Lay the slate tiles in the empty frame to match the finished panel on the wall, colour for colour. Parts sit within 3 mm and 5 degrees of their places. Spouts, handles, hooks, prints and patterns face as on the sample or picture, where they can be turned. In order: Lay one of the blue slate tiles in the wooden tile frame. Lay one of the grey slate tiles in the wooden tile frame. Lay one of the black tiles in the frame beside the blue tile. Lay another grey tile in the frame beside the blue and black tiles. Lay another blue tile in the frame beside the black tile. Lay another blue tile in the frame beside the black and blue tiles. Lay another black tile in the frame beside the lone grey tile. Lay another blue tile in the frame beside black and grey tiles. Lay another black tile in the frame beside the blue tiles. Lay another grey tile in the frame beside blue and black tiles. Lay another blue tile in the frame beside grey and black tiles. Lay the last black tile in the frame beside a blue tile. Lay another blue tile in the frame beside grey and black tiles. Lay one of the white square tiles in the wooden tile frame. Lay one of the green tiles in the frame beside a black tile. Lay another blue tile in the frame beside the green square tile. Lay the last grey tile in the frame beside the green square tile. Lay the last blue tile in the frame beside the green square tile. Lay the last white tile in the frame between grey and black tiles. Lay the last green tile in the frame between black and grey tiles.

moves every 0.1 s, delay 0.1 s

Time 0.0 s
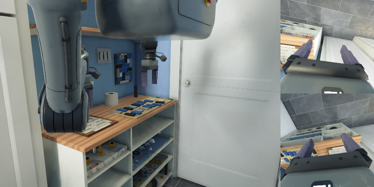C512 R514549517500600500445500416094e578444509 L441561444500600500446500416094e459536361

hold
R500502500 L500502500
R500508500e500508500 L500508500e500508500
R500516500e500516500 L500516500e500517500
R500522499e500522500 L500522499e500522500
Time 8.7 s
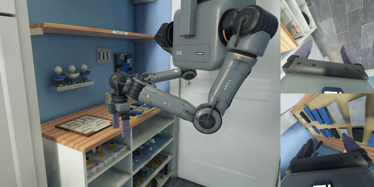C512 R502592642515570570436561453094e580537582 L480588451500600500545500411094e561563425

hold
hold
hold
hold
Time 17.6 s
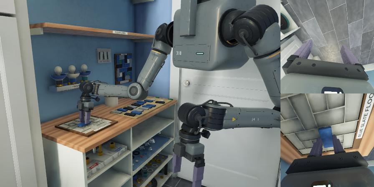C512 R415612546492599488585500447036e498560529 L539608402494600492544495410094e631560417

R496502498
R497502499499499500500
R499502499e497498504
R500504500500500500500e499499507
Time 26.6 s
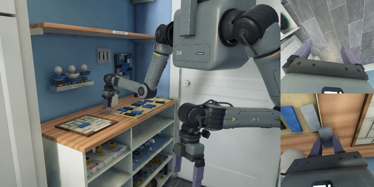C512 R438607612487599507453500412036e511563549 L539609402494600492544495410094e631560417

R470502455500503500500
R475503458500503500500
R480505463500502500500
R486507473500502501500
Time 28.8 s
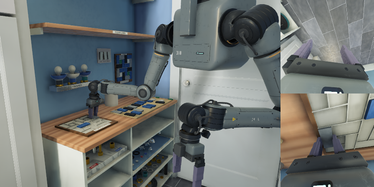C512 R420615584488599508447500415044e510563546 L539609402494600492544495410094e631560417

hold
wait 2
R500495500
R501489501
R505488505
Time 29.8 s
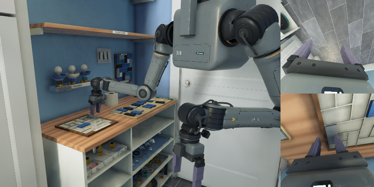C512 R424610589488599508447500415045e511564545 L539608401494600492543495410094e631560417

R532498535500501500500
R534499536
R534500536
R534500536
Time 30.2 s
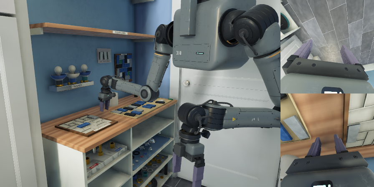C512 R440609606487599507447499415045e516565545 L539608402494600492543495410094e631560418

R533500536
R533500536
R534500536501501500500
R534500536
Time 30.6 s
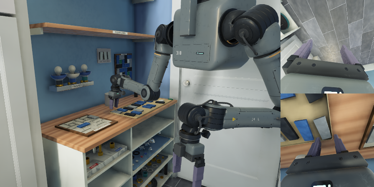C512 R455609621487599507447499415045e517565548 L539608402494600492543495410094e631560418

R533500535
R530500533
R526500528
R520501521
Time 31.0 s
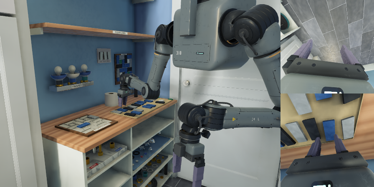C512 R468609635487599508446500416045e517564553 L539609402494600492543495410094e631560418

R513502514e502497513
R506504507
R502506502
hold
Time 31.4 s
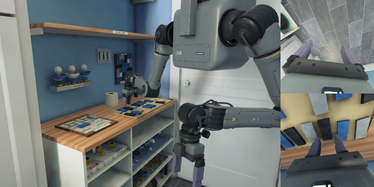C512 R474610642487599508446500416045e518563558 L539609402494600492544495410094e631560418

hold
R500500500500501500500
hold
R500501500
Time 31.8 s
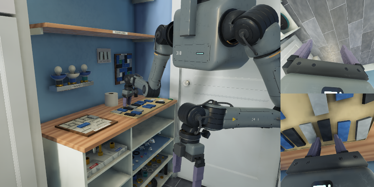C512 R474611641487599508445500416045e518563558 L539608402494600492543495410094e631560417

R500505501
R500509501
R501510500
R500509500
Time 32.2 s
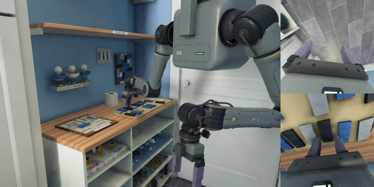C512 R474614642488599508445500416045e520563558 L539609402494600492543495410094e631560417

R500506500
hold
R500500500
R500500500500500500460
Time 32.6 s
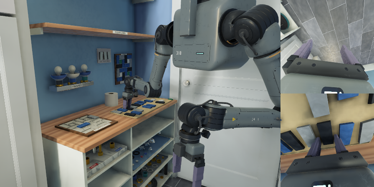C512 R474616642487599508445500416045e521563559 L539608402494600492544495410094e631560417

R500500500500500500460
R500500500500500500460
R500500500500500500462
hold
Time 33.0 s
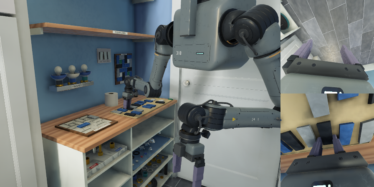C512 R474616642487599508445500416036e521563559 L539608402494600492544495410094e631560417

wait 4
R500492500
R499484499
R494483495500496500500
R488487489500491500500
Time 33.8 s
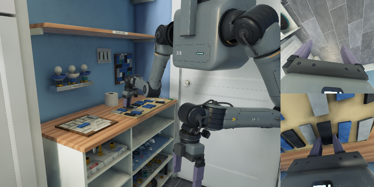C512 R474612641487599508446500416036e519563558 L539609402494600492544495410094e631560417

R481490481500487500500
R474492473500484499500
R468495467500483499500
R466497464499483500500
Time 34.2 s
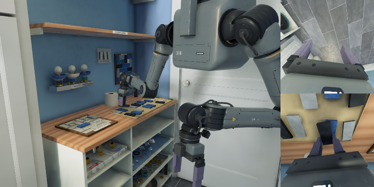C512 R464607632487599506465501406036e514563554 L539609401494600492544495410094e631560417

R465498462499483501500
R465499461500483500500
R466500461500483500500
R467500461499483500500
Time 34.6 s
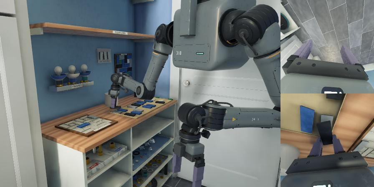C512 R447607613486599501494500400036e508563545 L539608401494600492544495410094e631560417

R468500460499483500500
R468500459500483500500
R469500459500483501500
R469500459500483501500
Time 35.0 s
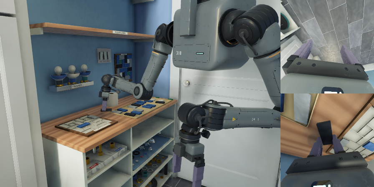C512 R433607595486599497520500402036e505563540 L539608401494600492543495410094e631560417

R470500458500484500500
R470500458500483500500
R471500458499483500500
R472499458499483500500
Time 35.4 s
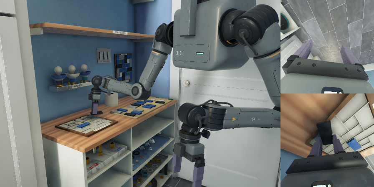C512 R421607578487599494542500409036e502562537 L539608401494600492544495410094e631560417

R472499457500483500500
R473500456500483501500
R474500456499483501500
R475501456500483500500
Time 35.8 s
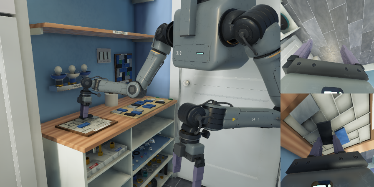C512 R408607557489599490566500425036e494558535 L539609401494600492544495410094e631560417

R477501460500484500500
R481502465500484500500
R486504473499486500500
R491505483499489500500
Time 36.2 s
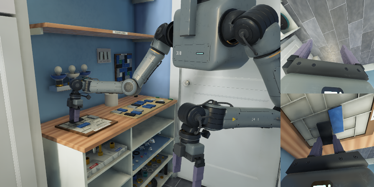C512 R399608541492599488582500443036e488554535 L539608401494599492544495410094e631560417

R496506492500494501500e494496506
R499506498e499498506
R500504501
hold
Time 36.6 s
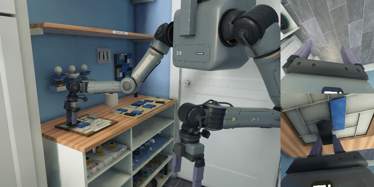C512 R398611539492599488585500448036e486553537 L539608402494600492543495410094e631560417

hold
hold
R500503499
R500505499
R501506499
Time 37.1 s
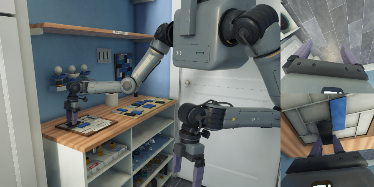C512 R398611539492599487585500447036e487553538 L539609402494600492544495410094e631560418

R500506500
R500506500
R500506501
R500504500
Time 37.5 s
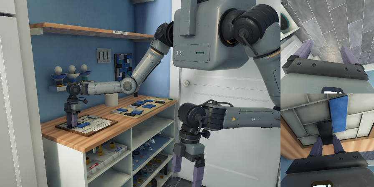C512 R398614539492599488585500447036e487553539 L539608402494600492544495410094e631560418

hold
hold
R500500500500500499510
R500500500500500499509
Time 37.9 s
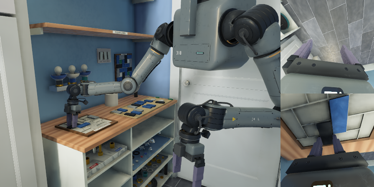C512 R398615539492599487585500447036e487553539 L539608402494600492544495410094e631560418

hold
hold
hold
hold
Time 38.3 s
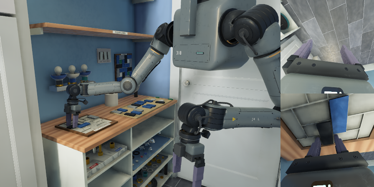C512 R398615539493599487585500447045e487552539 L539609402494600492544495410094e631560418

hold
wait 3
R500494500
R500489501
R502489507500504500500
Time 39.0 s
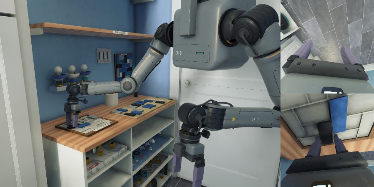C512 R398613539493599487585500447045e487552538 L539608402494600492544495410094e631560418

R505491516500508500500
R509494527500512500500
R512495536500515500500
R516497543500515500500
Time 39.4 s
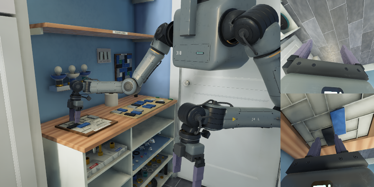C512 R402609550490599489575500433045e490555538 L539608401494600492543495410094e631560418

R520498547500515500500
R522499548500515500500
R524500547500516500500
R526500546500516500500
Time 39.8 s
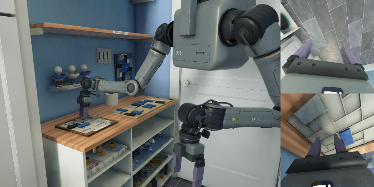C512 R411609571487599491557500418045e495558541 L539608402494600492544495410094e631560418

R529500544500515500500
R531501542501515499500
R533501541501515499500
R536500539500515500500
